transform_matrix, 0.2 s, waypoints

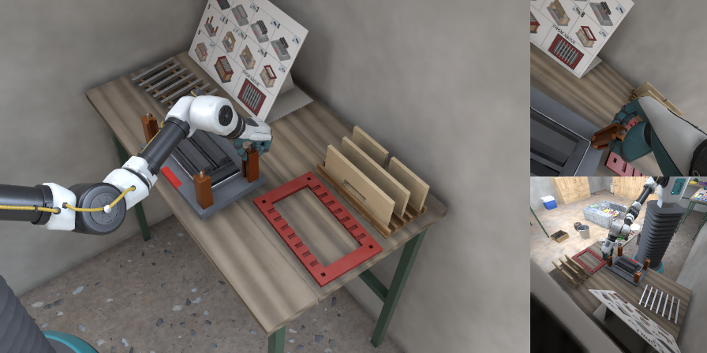R 515 -627 117, 0 -1 -100, 72 -70 0, 19, tips 15 28 124, 24 61 125, 6 62 125, -10 43 56, -22 42 51. Base. Camera -371 -807 1071, 65 11 -76, 17 -99 0
matrix: 0.695 0.719 -0.002 0.515 0.719 -0.695 -0.009 -0.627 -0.008 0.005 -1.000 0.117; gripper: 0.019; thumb: 0.015 0.028 0.124; index: 0.024 0.061 0.125; middle: 0.006 0.062 0.125; ring: -0.010 0.043 0.056; little: -0.022 0.042 0.051
base: 0.000 0.000 0.000

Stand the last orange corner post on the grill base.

matrix: 0.695 0.719 -0.002 0.515 0.719 -0.695 -0.009 -0.627 -0.008 0.004 -1.000 0.118; gripper: 0.006; thumb: 0.015 0.027 0.124; index: 0.024 0.062 0.125; middle: 0.006 0.063 0.125; ring: -0.010 0.042 0.056; little: -0.021 0.042 0.051
